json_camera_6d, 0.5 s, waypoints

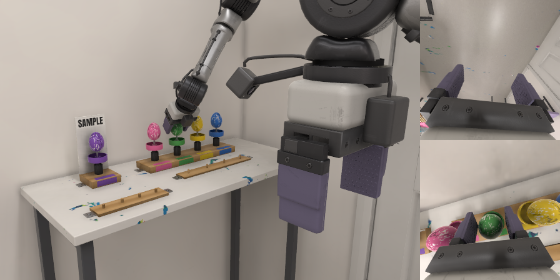R -116 -46 1275, -37 60 71, 82 -15 55, 55. L 113 50 345, -1 97 25, 73 -16 66, 94. Base. Camera 396, 0 -97 -25
{"right": {"position": [-0.116, -0.046, 1.275], "rotation": [-0.432, -0.790, 0.435, 0.822, -0.146, 0.551], "gripper": 0.055}, "left": {"position": [0.113, 0.050, 0.345], "rotation": [-0.685, -0.190, 0.703, 0.729, -0.165, 0.665], "gripper": 0.094}, "base": [0.000, 0.000, 0.000]}

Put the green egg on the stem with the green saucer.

{"right": {"position": [-0.085, -0.078, 1.221], "rotation": [-0.432, -0.790, 0.435, 0.822, -0.146, 0.551], "gripper": 0.067}, "left": {"position": [0.113, 0.050, 0.345], "rotation": [-0.685, -0.190, 0.703, 0.729, -0.165, 0.665], "gripper": 0.094}, "base": [0.000, 0.000, 0.000]}
